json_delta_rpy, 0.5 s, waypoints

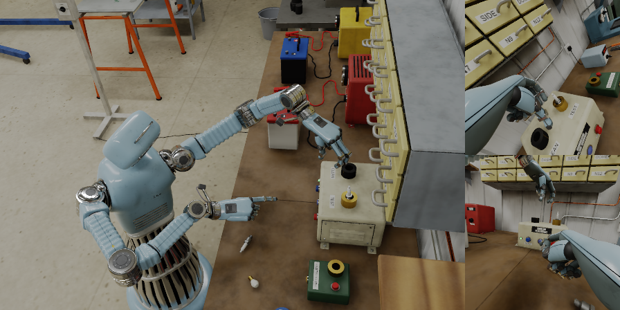R 400 315 83, -30 53 -79, 65 72 24, 0, tips 34 119 86, 32 167 127, 6 62 69, -10 58 62, -21 57 57. L 541 542 284, 6 -2 -100, -97 -23 -5, 50, tips 16 -56 128, 26 -123 127, 6 -122 127, -9 -63 71, -21 -61 62. Camera 1280 -236 1283, -65 36 -67, 56 82 -10

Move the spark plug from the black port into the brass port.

{"right": {"position": {"x": -0.5, "y": -0.2, "z": -0.4}, "rotation": {"roll": 0.0, "pitch": 0.0, "yaw": 0.1}, "thumb": {"thumb_x": 0.3, "thumb_y": -0.1, "thumb_z": -0.2}, "index": {"index_x": 0.0, "index_y": -0.1, "index_z": 0.1}, "middle": {"middle_x": 0.0, "middle_y": 0.0, "middle_z": -0.1}, "ring": {"ring_x": -0.3, "ring_y": 0.2, "ring_z": 0.2}, "little": {"little_x": 0.8, "little_y": 0.1, "little_z": -0.4}}, "left": {"position": {"x": -1.6, "y": 1.5, "z": -0.4}, "rotation": {"roll": 0.0, "pitch": 0.0, "yaw": 0.1}, "grip": 0.46, "thumb": {"thumb_x": -0.1, "thumb_y": -0.1, "thumb_z": 0.0}, "index": {"index_x": 0.1, "index_y": -0.2, "index_z": 0.2}, "middle": {"middle_x": 0.0, "middle_y": 0.1, "middle_z": 0.1}, "ring": {"ring_x": -0.2, "ring_y": -0.1, "ring_z": -0.8}, "little": {"little_x": 0.5, "little_y": -0.5, "little_z": -0.5}}}
